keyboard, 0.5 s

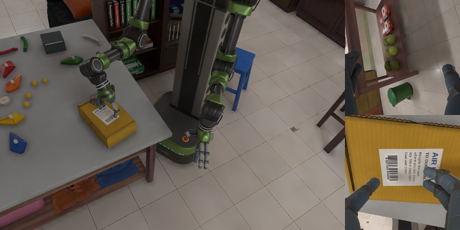R -210 1017 839, 0 100 1, -80 -1 60, 70, tips 0 -46 146, 12 41 147, -12 41 147. L 211 1030 589, -10 62 -78, -5 78 62, 126, tips 0 75 145, 12 -74 146, -12 -74 147. Base. Camera 1886, 7 77 63, 100 -9 0

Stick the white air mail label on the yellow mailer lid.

R> d11 r45 w32 z11 thumb 0 2 0 L> d1 r1 w1 x1
